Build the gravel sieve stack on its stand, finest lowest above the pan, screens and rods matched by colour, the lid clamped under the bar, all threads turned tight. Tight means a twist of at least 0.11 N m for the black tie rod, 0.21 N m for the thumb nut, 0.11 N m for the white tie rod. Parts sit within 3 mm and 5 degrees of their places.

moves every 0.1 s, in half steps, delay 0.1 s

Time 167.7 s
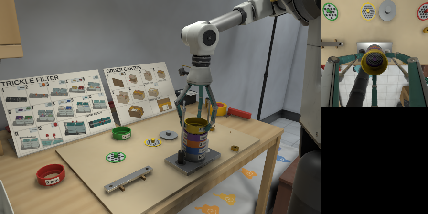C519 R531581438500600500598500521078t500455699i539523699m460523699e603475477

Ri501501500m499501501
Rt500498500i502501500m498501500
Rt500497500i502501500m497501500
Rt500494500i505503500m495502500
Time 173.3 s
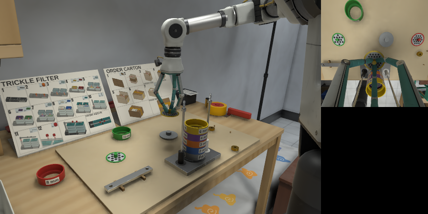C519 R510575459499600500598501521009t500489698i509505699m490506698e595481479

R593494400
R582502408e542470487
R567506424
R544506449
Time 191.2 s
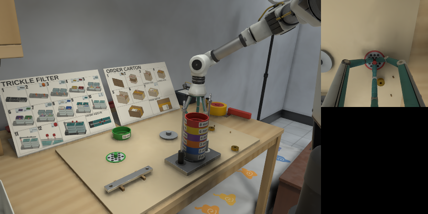C519 R543612514500600500598500521010t500489699i510506699m490506699e612490483

Rt500509497
R502496500i488493495
hold
hold
hold
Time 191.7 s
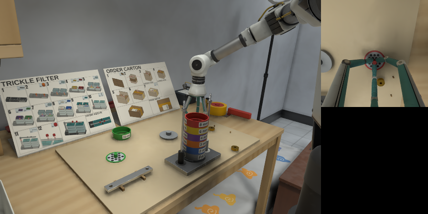C519 R543612514500600500598500521009t500489699i509506699m490505699e612490483

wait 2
R499492496
R501476496
R499452494
R495422477
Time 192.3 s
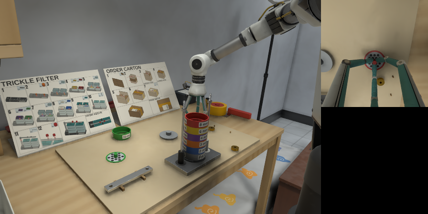C519 R543611514500600500598500521009t500489699i510506699m490505699e612490483

R486402454
R477400423
R470406400i488492495m513494495
R465414387
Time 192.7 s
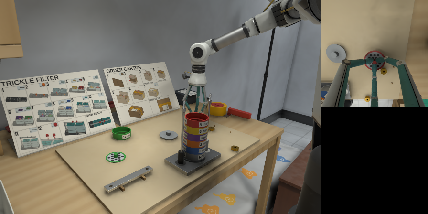C519 R540597507500600500598500521009t500489699i510506699m490505699e616483483

R462418381
R462420381
R461420379
R463420379
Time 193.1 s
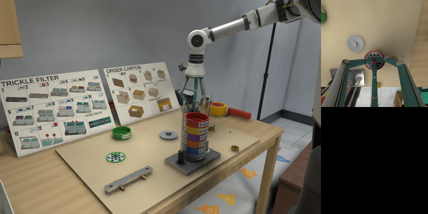C519 R534584489500600500598500521009t500489699i510505699m491506699e617480483

R463422379
R463424379
R461428378
R460440374
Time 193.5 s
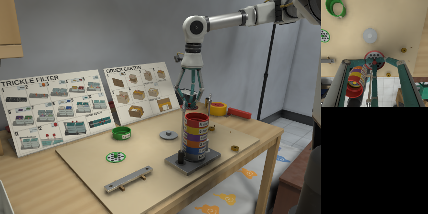C519 R527572470500600500598500521009t500489699i510505699m491506699e614482483

R467458370e439540509
R496480370e456528505
R529494379
R550504401
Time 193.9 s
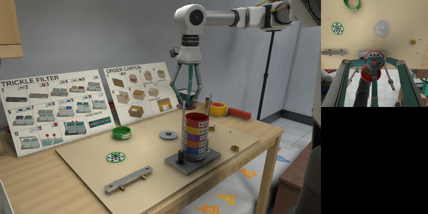C519 R523566450500600500598500521009t500489699i510505699m491506699e605489485

R551508425
R535508455
Rt500508497i487493494m512493495
hold
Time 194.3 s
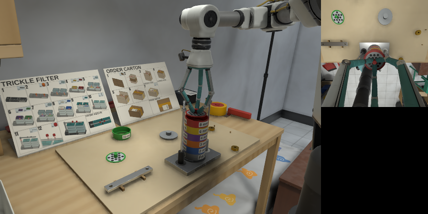C519 R530567438500600500598500521009t500489699i510505699m491506699e605489485

hold
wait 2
R501506496
R501514496
R501526496
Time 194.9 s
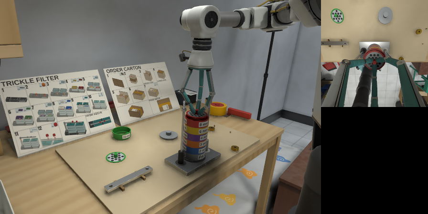C519 R530568438500600500598500521009t500489699i509505698m490505699e605489485

R500530498
R501532496
R502528498t500506498i491495496m509495496
Rt500502499i497498499m503498499
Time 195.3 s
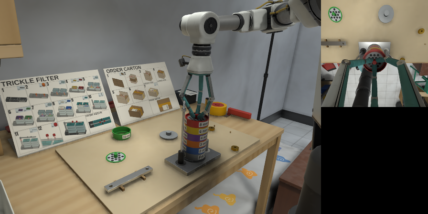C519 R530572438500600500598500521009t500489699i509505698m490505699e605491485

Rt500499500i501500500m499500500
Rt500499500i501501500m499501500
Rt500498500i501501500m498501500
Rt500498500i501501500m498501500
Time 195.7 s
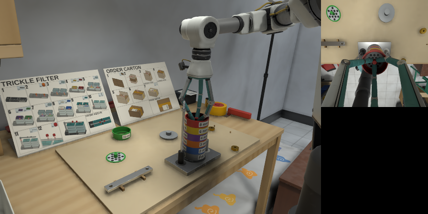C519 R531575438500600500598500521013t500488699i511506699m489506699e605491485

hold
Rt500499500i501501500m499501500
Rt500498500i502501500m499501500
R499486496
R499466496t500498501i502501501m499501501
R488450509t500494501i506503501m494503501
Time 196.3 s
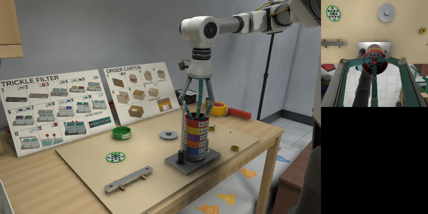C519 R531575438500600500598500521019t500484699i513508699m487508699e605491485

R468444534t500489500i510506500m490506500
R441456560t500484500i514508500m486508500
R418478575t500483500i515509500m485509500
R403506579t500483500i515509500m484509500
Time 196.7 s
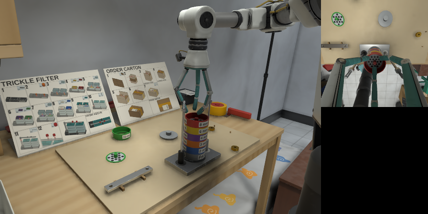C519 R526567442500600500598500521041t500472699i523513699m477513699e604490485

R393528573t500483500i515509500m484509500
R389546565t500486500i513508500m487508500
R388554559t500491500
R389560555i504502500
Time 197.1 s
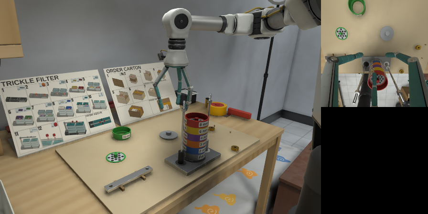C519 R510570455501600499598499521086t500450700i542525700m457525700e593497485

R389560555e417542483
R389562553
R389560555
R389560553
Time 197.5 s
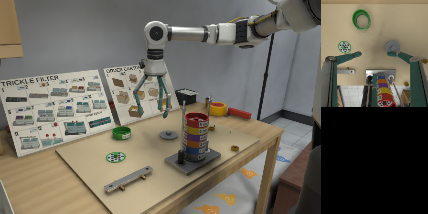C519 R492580464501600499598499521093t500447700i546526700m454527700e578505482

R389560553
R389560553
R389560553
R402554546
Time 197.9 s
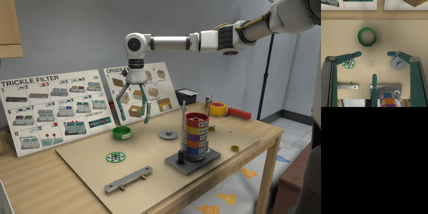C519 R474590474501600499598499521093t500447700i546526700m454527700e562511476

R422542536
R448528524
hold
hold
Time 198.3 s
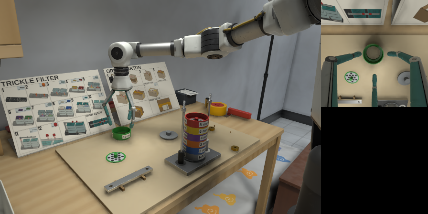C519 R459598480501600499598499521093t500447700i546526700m454527700e547513469

hold
hold
hold
R500510498
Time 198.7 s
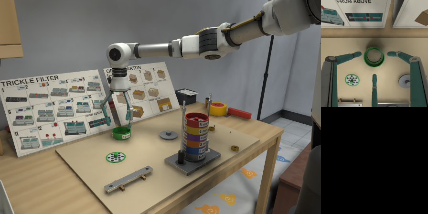C519 R458599481500600500598500521093t500447700i546526700m454527700e546514468

R500522498
R500540498
R502550498t500503500i498499500m502498500
R502548498t500505500i496498500m504497500
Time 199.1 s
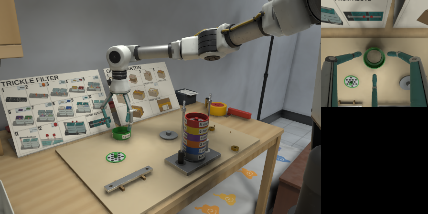C519 R458602481500600500598500521093t500447700i546526700m454527700e545515467

R502540498t500505500
R502524498t500505500i496497500m504498500
Ri496497500m504498500
R502502498t500515498i482489497m518489497
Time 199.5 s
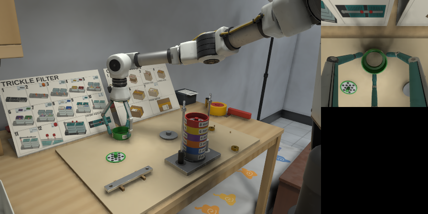C519 R458610481501600500598500521083t500452700i542524700m458524700e544517465

Rt500502500i497499500m503498500
Rt500509499i490495499m511494499
Rt500512499i486492498m516491498
Rt500508499i490494499m511494499
Rt500505499i494496499m507495499
R503486497t500503499i496497499m504496499
R503464497t500502500i497498500m503497500
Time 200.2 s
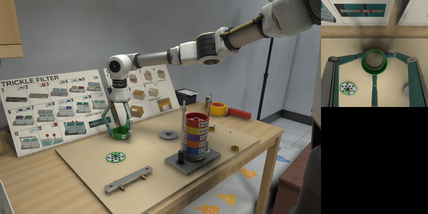C519 R458610482500600500598500521077t500455699i538522699m461523700e544518465

R514436491i498499500m502498500
R535410482t500503500i497499499m504497499
R563402468t500505500i494497499m507496499
R589406458m507495499
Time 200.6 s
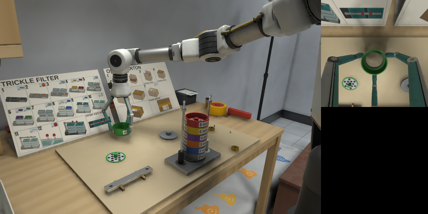C519 R459603481500600500598500521078t500454699i539522699m460523700e547515468

R607416448t500506500
R617422446t500505500i495497500m506496500
R619424443t500504500i496497500m505496500
R621426443t500503500i497498500m504497500
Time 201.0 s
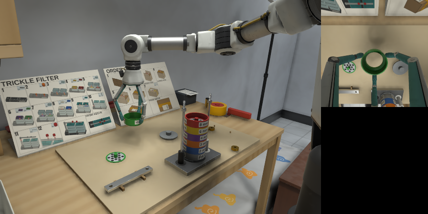C519 R474589474499600501598501521077t500455700i538522699m460523699e564510477

R618426441t500502500i498498500m503497500
R618426441i498499500
R618428441
R618428441t500504499i496498499m505497499
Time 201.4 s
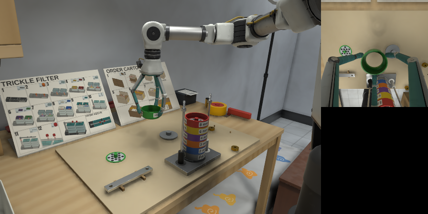C519 R493578465499600501598501521078t500454700i539522699m460523700e581503483

R619434435i496497499m506496499
R617444427
R615460416i496497500
R606478405i496498500m505497499
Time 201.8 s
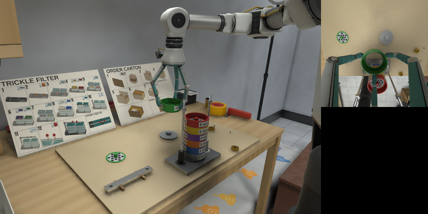C519 R512567456499600501598501521078t500454699i539522699m461523700e596495485

R593494408
R573504421
R549506444
R528504467
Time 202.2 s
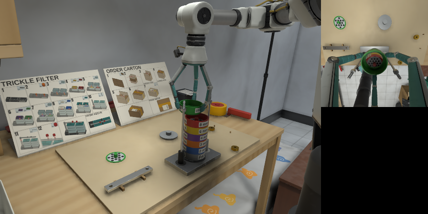C519 R527565442500600500598500521078t500455699i539522699m461523699e604490485

hold
hold
hold
hold
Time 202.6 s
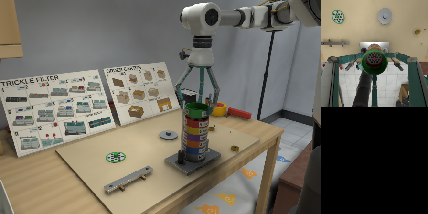C519 R531566438500600500598500521078t500455699i539522699m461523699e605489485

R502504498
R501510496
R501516496
R501516496t500503500i497498500m503497500
R502512498t500501500i499499500m501499500
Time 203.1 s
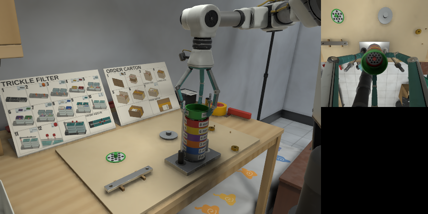C519 R531567438500600500598500521078t500455699i539522699m461523699e605489485

Rt500499500i501500500m499500500
Rt500499500i501501500m499501500
Rt500498500i502501500m498501500
Rt500497500i502502500m498501500
Rt500495500i505503500m496503500
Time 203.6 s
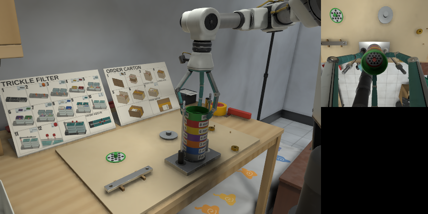C519 R531569438500600500598500521081t500453699i540523699m459524699e605490485

Rm496502500
hold
Rt500499500
hold
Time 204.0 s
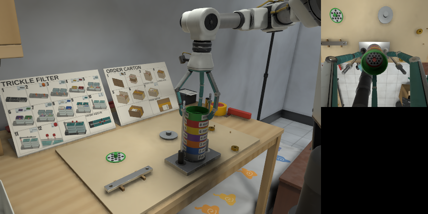C519 R531569438500600500598500521091t500448699i545526699m455526699e605490485

hold
R501478496
R498456500t500503500i498499500m502499500
R481438516t500509500i493496500m507496500
R461436537t500512500i490494500m510494500
R431454558t500512500i490494500m510494500
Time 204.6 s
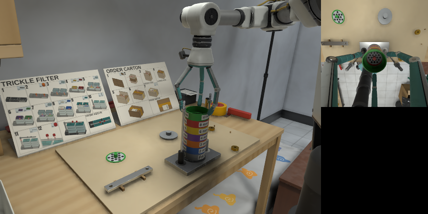C519 R530564439500600500598500521085t500452699i542525699m457525699e605489485

R408478565t500512500i490494500m510494500
R390510551t500512500i490494500m510494500
R383538526t500512500i490494500m510494500
R384560501t500512500i489494500m510494500e399560489
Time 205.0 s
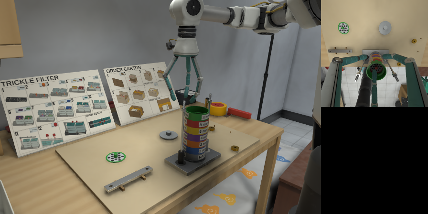C519 R517559448500600499598500521054t500468699i529517700m470517700e597493485

R386574484t500505500i491495500m510494500
R390580475t500505500i496498500m504498500
R392582473t500501500
R391584471t500507498i492496497m507496497
